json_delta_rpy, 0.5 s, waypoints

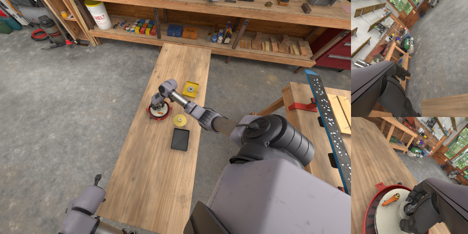R 540 -341 51, 0 0 -100, 62 78 0, 37, tips 15 21 124, 23 74 125, 5 72 125, -11 40 65, -27 38 58. L 451 295 159, -10 21 -97, -69 -72 -9, 96, tips 15 12 123, 26 -105 124, 5 -106 125, -16 -106 122, -40 -102 103. Base. Camera 193 -50 831, 23 -34 -91, -83 -55 0

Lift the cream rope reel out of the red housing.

{"right": {"position": {"x": 0.3, "y": 0.0, "z": 30.3}, "grip": 0.22, "thumb": {"thumb_x": 1.5, "thumb_y": 16.2, "thumb_z": -3.6}, "index": {"index_x": -1.0, "index_y": -8.8, "index_z": -0.9}, "middle": {"middle_x": 0.0, "middle_y": -8.9, "middle_z": -2.0}, "ring": {"ring_x": -0.1, "ring_y": 0.0, "ring_z": -5.7}, "little": {"little_x": 0.0, "little_y": 0.0, "little_z": -3.5}}, "left": {"position": {"x": 0.2, "y": 0.2, "z": -0.2}, "thumb": {"thumb_x": 0.0, "thumb_y": -0.1, "thumb_z": 0.0}}}
